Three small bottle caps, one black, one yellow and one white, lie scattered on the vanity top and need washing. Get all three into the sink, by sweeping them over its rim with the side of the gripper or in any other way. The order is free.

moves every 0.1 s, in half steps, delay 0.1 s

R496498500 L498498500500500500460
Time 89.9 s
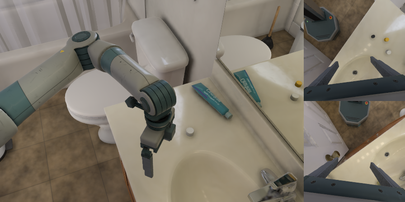C548 R512675243500600500541500591128e434622210 L497695365500600500541500591128e441639427

R496498500 L493504514500502500460
L486516535500508500460
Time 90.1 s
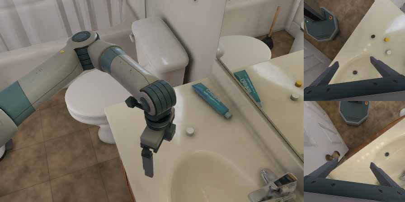C548 R512675243500600500541500591128e434622210 L497695365500600500541500591110e441639427

L477530563500514500460
L470542587500518500460
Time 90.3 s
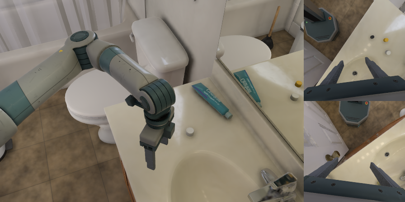C548 R512675243500600500541500591128e434622210 L497696368500600500543500590072e440640428

L468550601500520500460
L465556607500522498467
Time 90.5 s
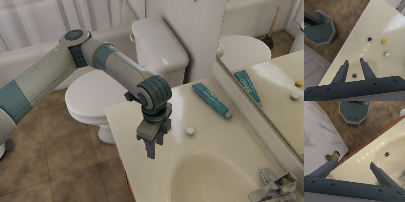C548 R512675243500600500541500591128e434622210 L494700375500600500548500588032e434641432

L465560607500522498500
L465564607500524498500
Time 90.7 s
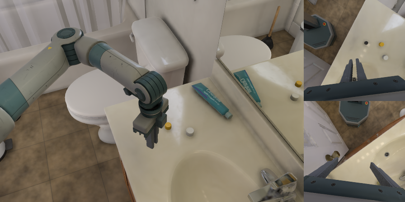C548 R512675243500600500541500591128e434622210 L492705384500600500553500585013e427642436

L465566605502524500500
Re503502512 L467570603502524500500e431508525
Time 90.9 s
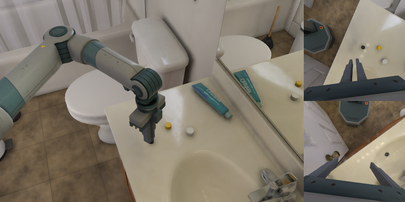C548 R512675243500600500541500591128e434622210 L489711393500600500559500581013e419642439

L468572601502522500500
L470574597500522498500
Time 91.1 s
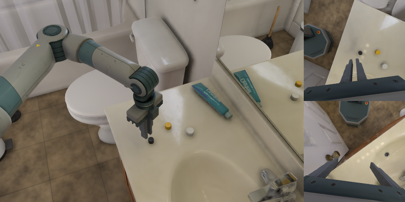C548 R512675243500600500541500591128e434622211 L486717402500600500565500576013e413643441

L472568585500520498500
L475558571500518498500
